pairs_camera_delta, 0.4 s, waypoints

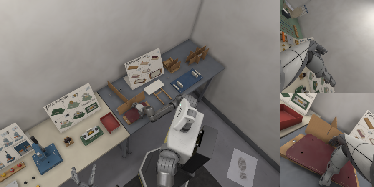R -33 180 1920, -18 51 84, -60 -74 32, 104, tips 7 -22 127, 25 124 128, 6 125 128, -11 125 124. L -331 438 1187, -18 -91 37, 98 -14 12, 104, tips 9 10 133, 25 -112 135, 7 -113 135, -11 -113 131. Base. Camera 1735, 4 -54 -84

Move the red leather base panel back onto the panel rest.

R: position x=+0 y=+3 z=+3 rotation rx=-3.3 ry=+4.3 rz=-3.7 thumb thumb_x=+0 thumb_y=-1 thumb_z=-1 index index_x=+0 index_y=+0 index_z=+0 middle middle_x=+0 middle_y=+0 middle_z=+0 ring ring_x=+0 ring_y=+0 ring_z=+0 | L: position x=+0 y=+0 z=+0 rotation rx=+0.0 ry=-0.1 rz=+0.0 | base forward=+0 left=+0 turn_left=+0.0
